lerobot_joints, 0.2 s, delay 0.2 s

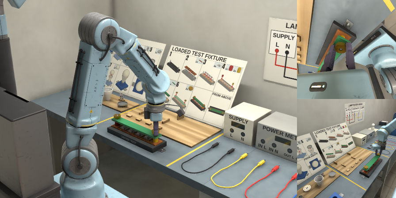R joints 37 7 32 133 -18 47 -148, 381 -38 75, 0 0 -100, -70 -71 0, 27. Torso joints 379. Camera -598 -945 736, 67 65 -37, 69 -72 -1
{"j1.pos": 36.7, "j2.pos": 7.5, "j3.pos": 32.4, "j4.pos": 133.3, "j5.pos": -18.3, "j6.pos": 46.9, "j7.pos": -147.7, "grip.pos": 37, "t1.pos": 379.3}

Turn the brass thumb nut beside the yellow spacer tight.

{"j1.pos": 33.8, "j2.pos": 6.8, "j3.pos": 29.8, "j4.pos": 133.9, "j5.pos": -17.4, "j6.pos": 46.6, "j7.pos": -128.4, "grip.pos": 24, "t1.pos": 379.3}
